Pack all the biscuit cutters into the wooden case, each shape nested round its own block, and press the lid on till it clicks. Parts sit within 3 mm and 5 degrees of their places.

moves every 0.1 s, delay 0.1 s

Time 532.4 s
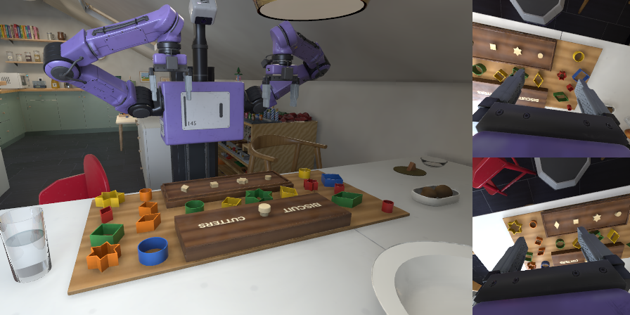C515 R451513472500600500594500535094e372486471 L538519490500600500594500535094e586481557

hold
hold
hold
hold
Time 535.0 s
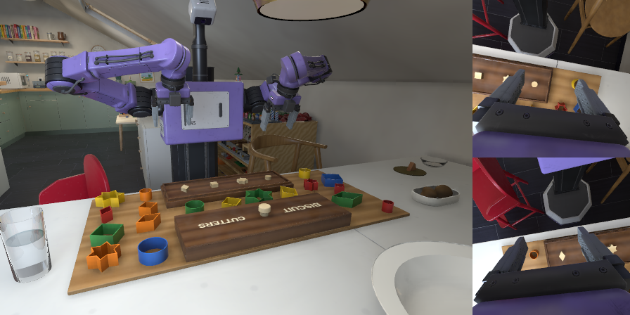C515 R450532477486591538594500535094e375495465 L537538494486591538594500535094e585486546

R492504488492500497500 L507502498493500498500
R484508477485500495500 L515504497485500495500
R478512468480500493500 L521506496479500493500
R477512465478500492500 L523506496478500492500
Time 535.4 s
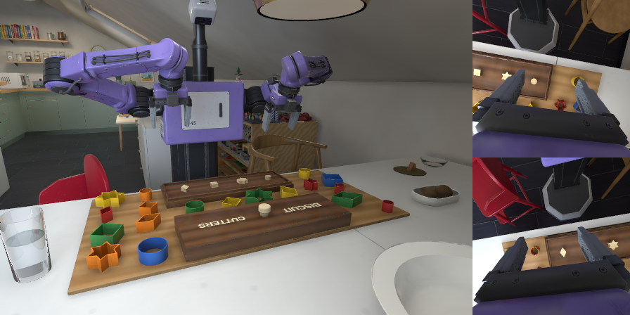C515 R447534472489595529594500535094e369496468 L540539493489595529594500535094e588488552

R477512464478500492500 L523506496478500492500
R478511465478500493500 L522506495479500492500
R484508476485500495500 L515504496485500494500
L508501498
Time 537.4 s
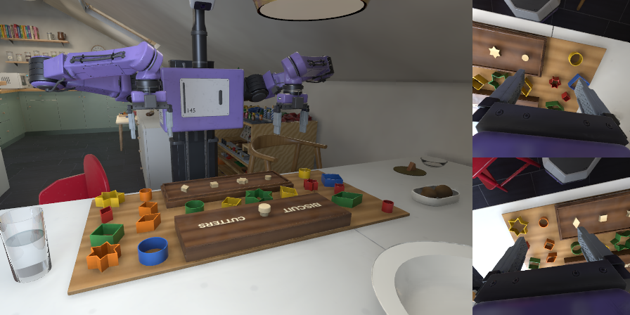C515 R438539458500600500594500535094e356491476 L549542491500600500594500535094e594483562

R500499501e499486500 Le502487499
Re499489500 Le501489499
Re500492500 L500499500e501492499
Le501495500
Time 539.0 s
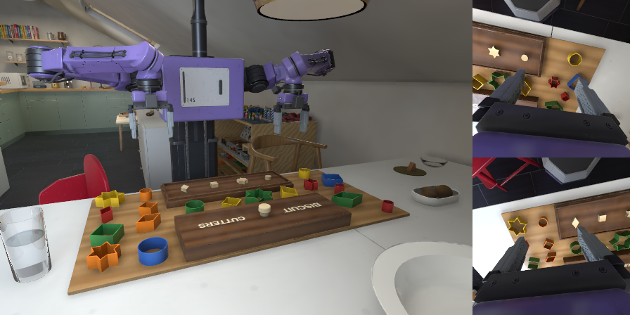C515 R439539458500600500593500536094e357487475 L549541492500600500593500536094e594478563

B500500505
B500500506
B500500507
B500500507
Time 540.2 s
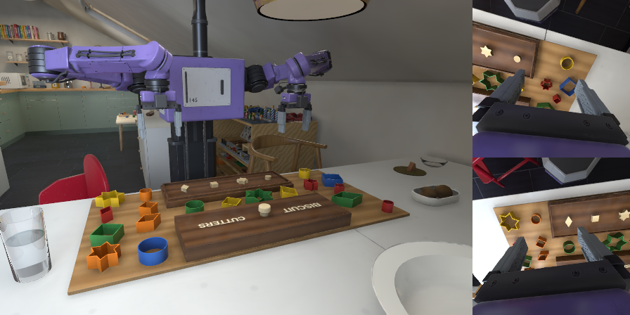C515 R446539457500600500591500542094e363487468 L554541498500600500591500542094e594478572

B500500509
B500500509
B500500509
B500500509
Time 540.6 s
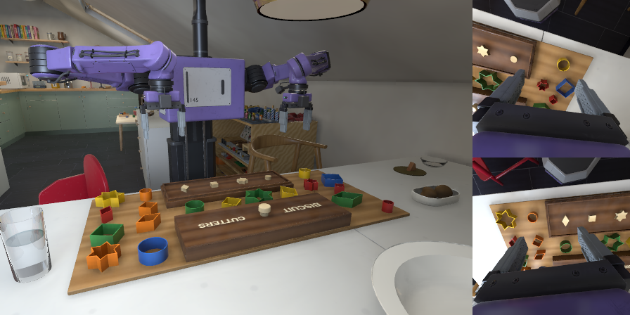C515 R448539457500600500590500544094e365487466 L555541501500600500590500544094e594478576

B500500509
B500500509
B500500508
B500500508
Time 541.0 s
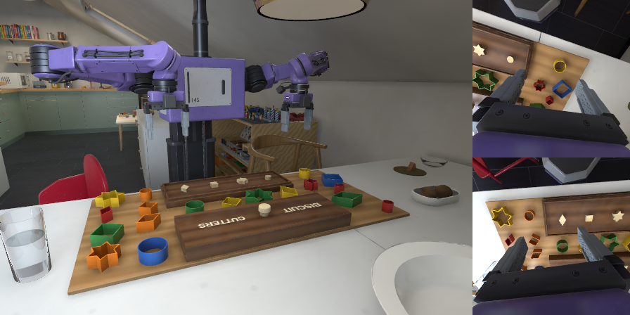C515 R451539456500600500588500547094e368487463 L557541503500600500588500547094e593478579

B500500508
B500500507
B500500507
B500500506
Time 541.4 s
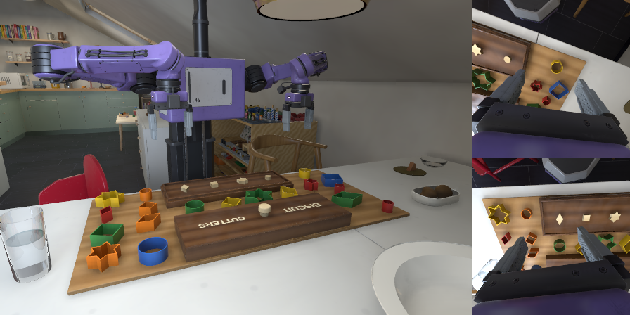C515 R454539456500600500587500549094e370487461 L558541505500600500587500549094e593478582

B500500506
B500500505
B500500505
B500500504
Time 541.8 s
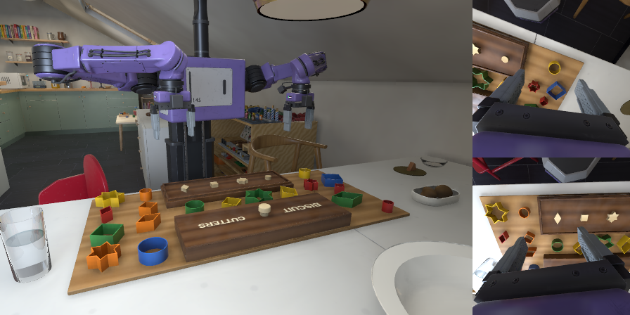C515 R456539456500600500587500550094e372487459 L559541507500600500586500550094e592478584

B500500504
B500500503
B500500503
hold
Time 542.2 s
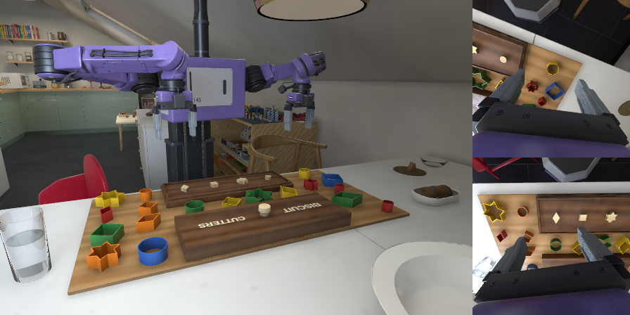C515 R457539456500600500586500551094e373487459 L560541508500600500586500551094e592478585

hold
B500500501
B500500507
B500500518
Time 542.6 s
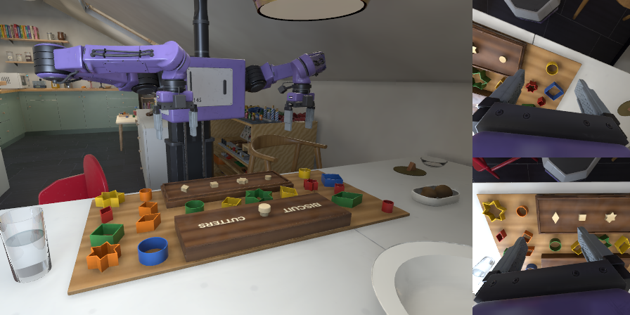C515 R457539456500600500586500551094e373487458 L560541509500600500586500552094e592478586

B500500532
R502500500 L501500501 B500500544
B500500555
L501500502 B500500564
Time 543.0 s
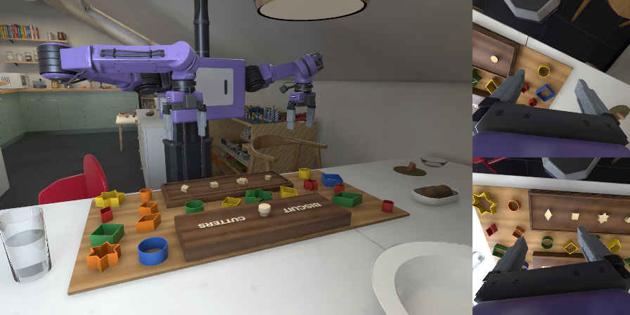C515 R468539456500600500580500560094e387487448 L565541519500600500580500560094e588478603

B500500571
R501499501 B500500575
B500500577
B500500576
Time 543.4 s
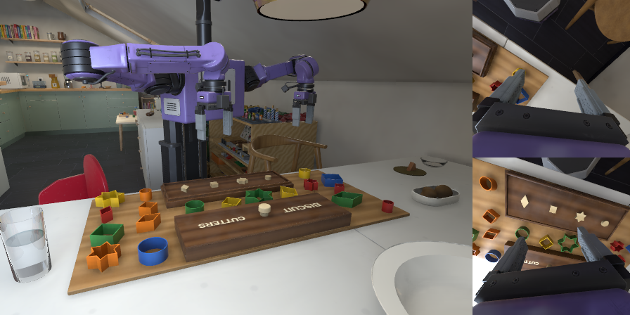C515 R491539460500600500565500576094e415487435 L572541543500600500565500576094e576478630

R500500500 B500500573
B500500568
B500500562
B500500552
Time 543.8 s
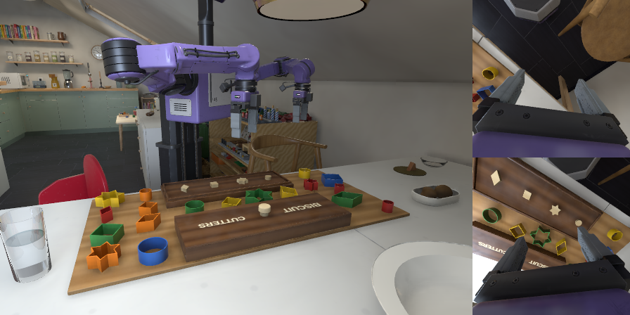C515 R513539469500600500548500588094e442486428 L574541568500600500547500588094e560478653

R499500499 B500500541
L500500499 B500500528
B500500515
R498500499 L500500498 B500500502
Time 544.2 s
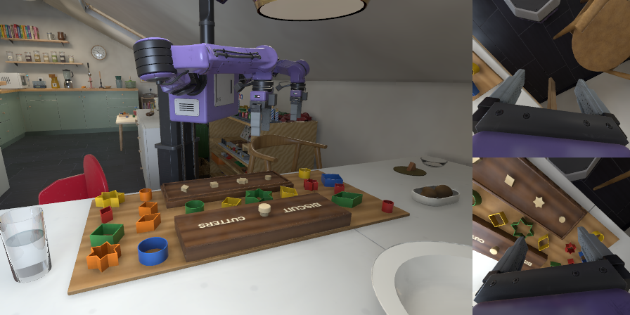C515 R523539476500600500538500593094e454487427 L573541580500600500537500593094e551478661

B501500489
B503500477
B505500466
L500500498 B506500456
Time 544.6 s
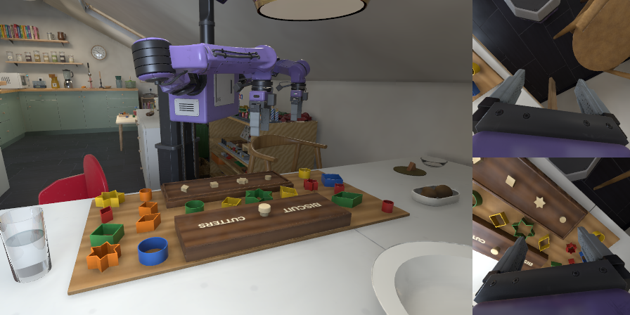C515 R519539473500600500541500591094e447487427 L574541575500600500541500591094e558478655

R500500499 B507500447
R499500499 B509500439
B510499432
L500500499 B510499426
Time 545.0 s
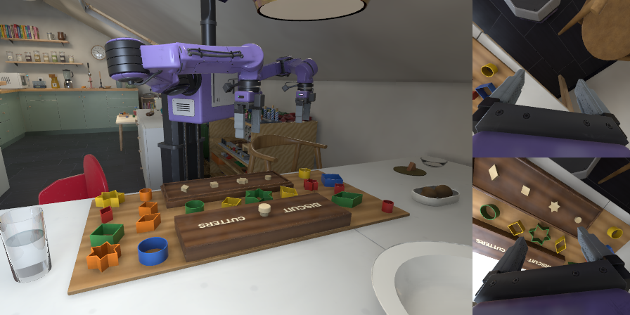C515 R507539463500600500556500583094e427487430 L577541555500600500555500583094e576478634

B510499423
R499500500 B511499421
B511499421
B511499422
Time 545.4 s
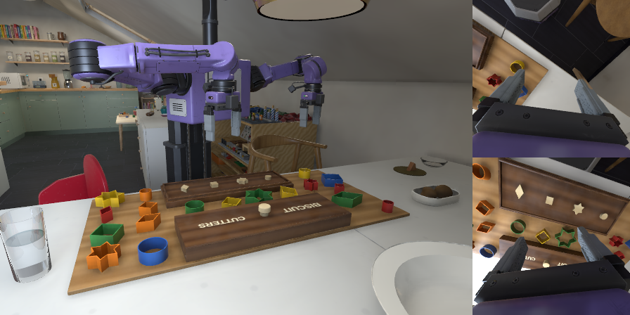C515 R486539453500600500573500568094e400487439 L576541525500600500573500568094e594478603

B511499425
B510499429
B509499436
B508499443
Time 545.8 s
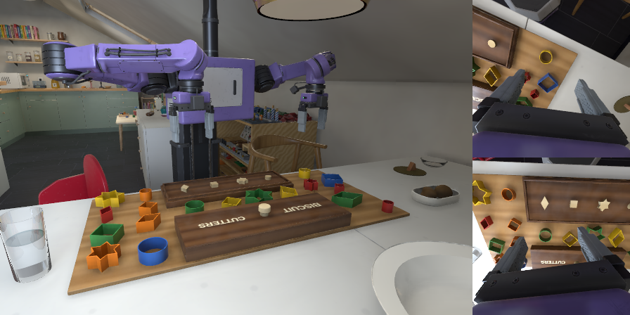C515 R465539447500600500586500550094e379487453 L569542498500600500586500550094e603478572

B506500452
B505500462
B504500473
R501499500 L501499501 B503500483
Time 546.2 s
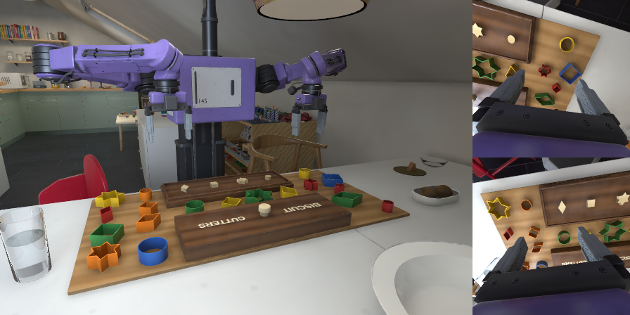C515 R452539447500600500592500538094e369487462 L562541483500600500592500538094e605478553

R502500500 L501500501
hold
hold
hold
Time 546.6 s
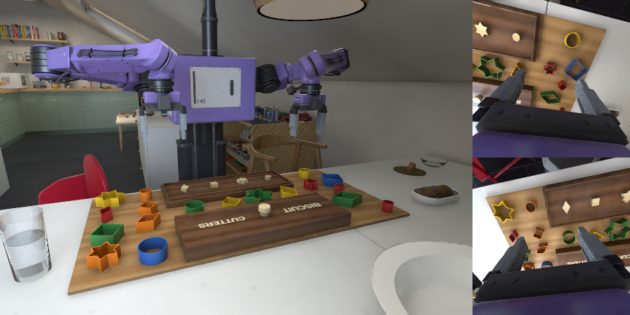C515 R451539446500600500593500536094e368487463 L561541481500600500593500536094e605478552

hold
R493505494500506500497 L509505490500495500497
R486511488500513500500 L519510479500489500500
R477518481500518500497 L530516467500485500497
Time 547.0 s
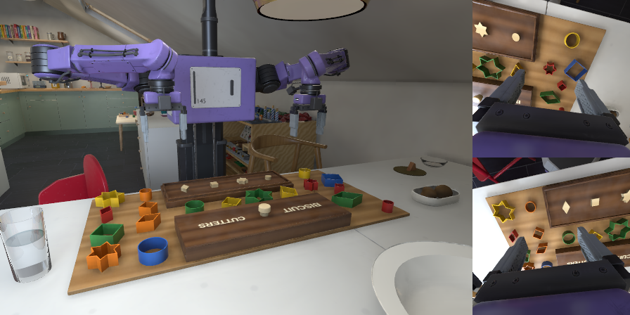C515 R450539446500600500594500535091e368487463 L561542481500600500593500538091e605478552

R471523475500519500500 L537520459500484500500
R467526472500519500497 L542522454500484500497
R465527471500519500500 L544523452500484499500
R464528470499519500497 L545523452499483499497
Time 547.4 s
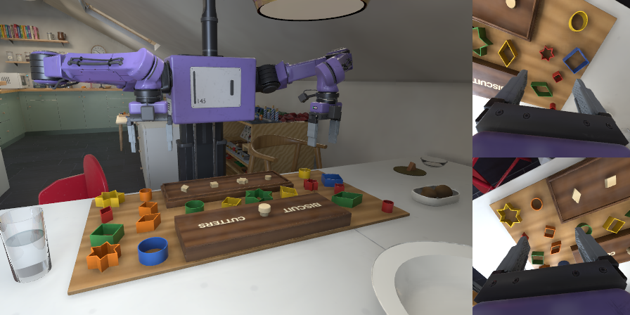C515 R442546439500600501599500514085e363491468 L573548468499600501584500554085e605479545

R464528470500519500500 L545524452499483499500
R464528470499519501497 L546524452499483499497
R465529471500519501500 L545524451499484499500
R466532472500519501497 L545525452499484499497
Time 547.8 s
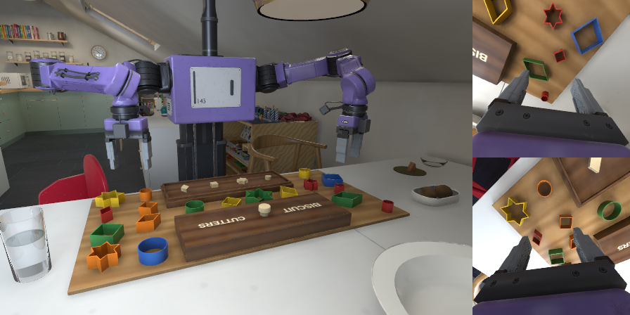C515 R428557427500600500599500489079e359495474 L590557450500600501571500571079e600482529

R469534474500519500500 L543527453499484499500
R475534480499519500497 L538531458499484500497
R482533485499519500500 L531534465499484500500
R489529491499519500497 L521535477499484499497
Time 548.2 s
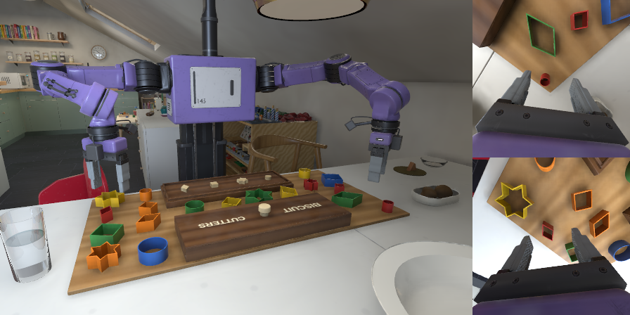C515 R418568418500600500594500467073e359497475 L604566435499600501556500583073e593491513

R494524496500518500500 L512531487499484499500
R498515499500513500497 L505521495499489499497
hold
R500502500500503500497 L501503500499498500497
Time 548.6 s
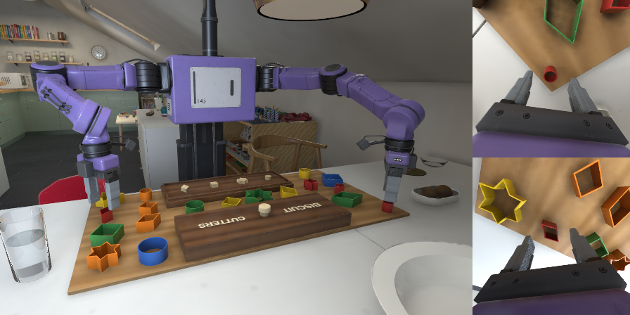C515 R416576416500600500586500450067e359497473 L609576431500600500542500591067e589497508

hold
R500499500499500500497 L500500500500500500497
hold
R500499500500500500497 L500500500500500500497
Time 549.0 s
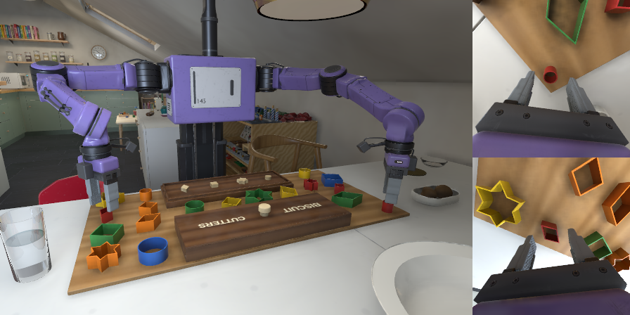C515 R416576417500600500586500448061e359497474 L609576431500600500541500591061e589497509

R500500500500500500500
R500500500500500500497 L500500500500500500497
hold
R500500500500500500497 L500500500500500500497
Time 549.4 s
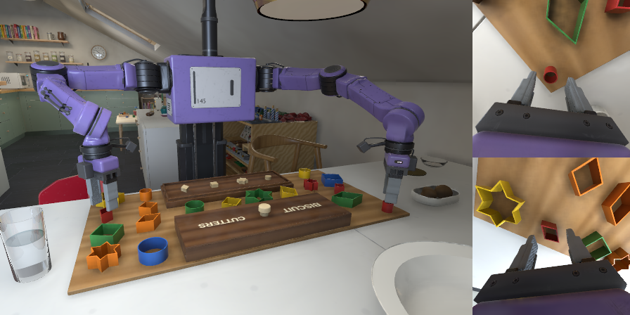C515 R416576416500600500586500448055e359497473 L609576430500600500541500591055e589497509

hold
R500502501500500500497 L500502500500500500497
R500510502 L500510500
R500517503500500500497 L500517499500500500497
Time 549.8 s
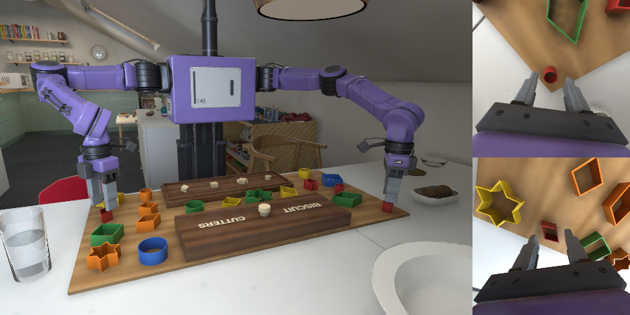C515 R416577417500600500586500448049e359497473 L609577430500600500541500591049e589498508

R500520502 L500520499
R500517501500500500497 L500517499500500500497
R500512501 L500512500
R500506500500500500497 L500506500500500500497
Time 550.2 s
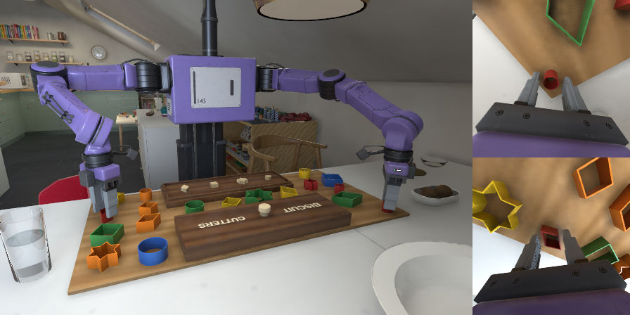C515 R416583417500600500586500448043e360498472 L609583430500600500541500591043e587502507

hold
R500500500500500500497 L500500500500500500497
hold
R500497500500500500497 L500495500500500500497
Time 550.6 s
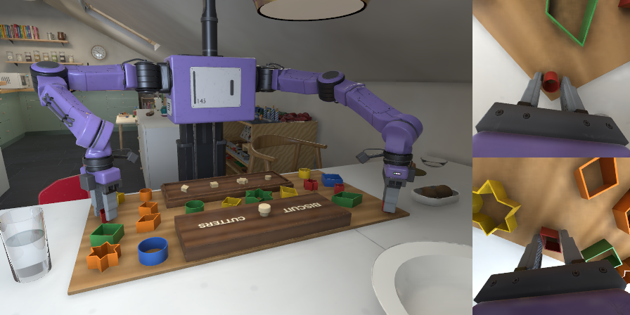C515 R416584417500600500586500448037e360498472 L609584430500600500541500591037e587502507

R500488500 L500482500
R500478500500499500497 L497468502500501500497
R502467502500498500500 L488456508500505500500
R505461505500497500497 L476453516500510500497
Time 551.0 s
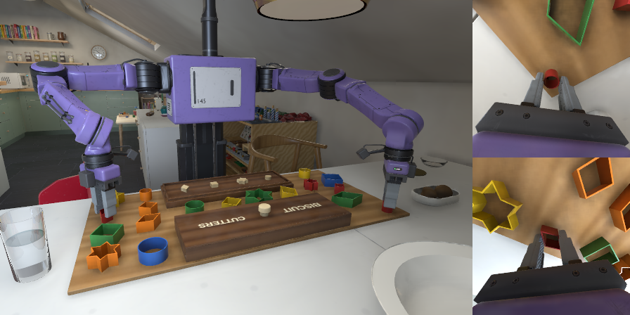C515 R416579417500600500586500449031e359497473 L608577430500600500542500591031e589496509

R514462512500495500500 L461464526500513500500
R524469520500494500497 L450480534500515500497
R533481527500493501500 L443492539500515500500
R537490530500493501497 L440498540500515500497e516490529
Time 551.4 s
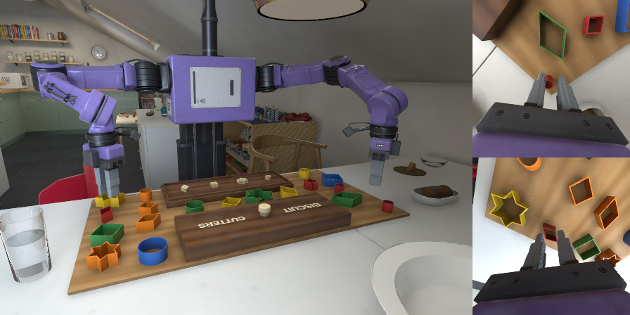C515 R421567422500600500589500454025e359496475 L595566439500600500555500584025e597486521

R539496532501493500500 L439500541501515501500e512493524
R540499533501493500497 L438500540501515501497e509496519
R540500533501493499500 L439500540501515501500
R540500533500493499497e516499479 L438500540501515501497
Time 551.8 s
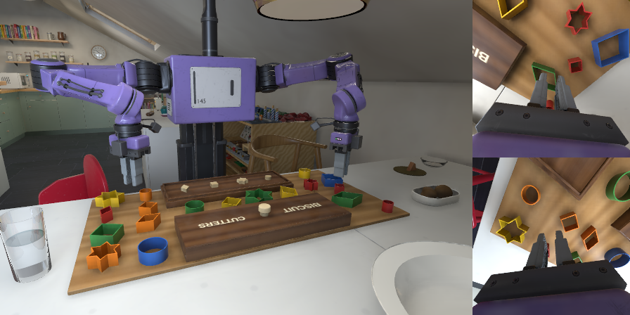C515 R435566433499600500592501461019e362495469 L575566452500600500568500573019e601484528

R540500533500493499500e518499478 L439501541501515501500
R540500533500493500497e521499475 L439501541500515500497
R539500532500493500500 L439501541500515500500
R538501531500493500497 L440500540500515501497
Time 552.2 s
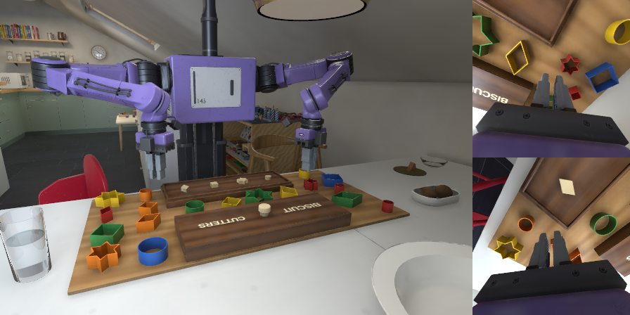C515 R448566444499600500595501469013e369494461 L554566465501600499580500560013e601483529

R534503528500493499500 L442501538501515501500
R528505524501493499497 L448504534501514501497
R520509516501493499500 L460510526501515500500
R512511510500494499497 L473513517500514500497
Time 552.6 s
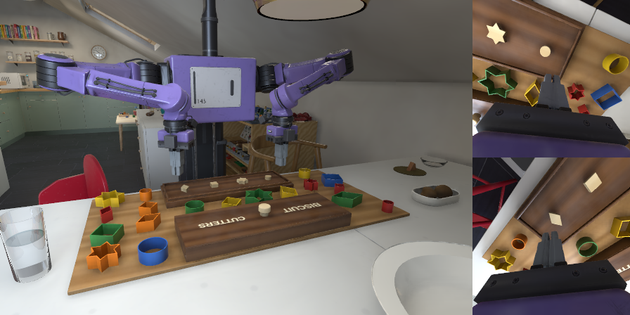C515 R459567453500600500597500477004e378493454 L535567478500600500589500545003e597482523

R506509504500496500500 L486511509
R502505502
hold
hold
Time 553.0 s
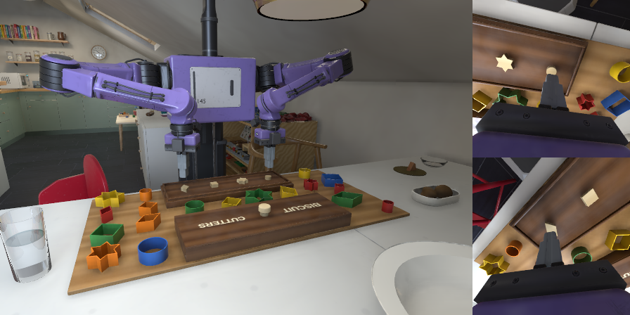C515 R461570455500600500598500482000e380494452 L530570481501600500593500536000e596482520

hold
R497494498500501500540 L507494495500497501540
R493489494500502500540 L516488489500494501540
R485489487500503500540 L532488480500490500536
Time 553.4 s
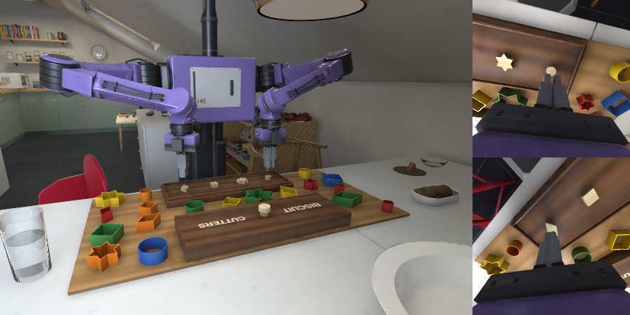C515 R460568454500600500598500481028e379493453 L532568479500600500592500539036e597482522

R476493480500505500514 L544493472500488500500
R469497474500506500500 L553497466501487500500e510505517
R465499471500506500500 L556499463501487500500
R464499470500506500500 L557500463500487499500
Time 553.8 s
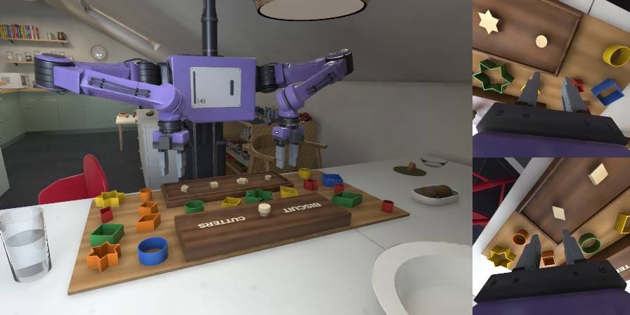C515 R451566446500600500597500475042e370493460 L548566469499600500586500551042e600483528

R463500470500506500500 L558500463500486499500
R463500471500506500500 L557500463500486499500
R463500470500506500500 L557500462500486500500
R463500470500506501500 L557500462499486500500
